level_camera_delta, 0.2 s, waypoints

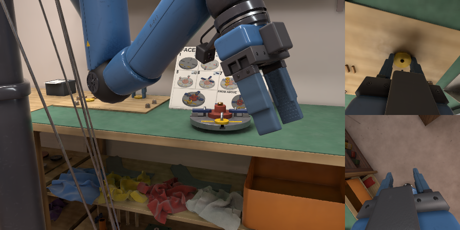R 139 112 395, 33 89 -31, -68 0 -73, 57. L -173 313 1552, 0 100 0, 95 0 -31, 46. Base. Camera 337, 0 26 97, 100 1 0

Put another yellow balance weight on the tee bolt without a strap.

R500500500500500500500 L525463461500516500490 B500500500
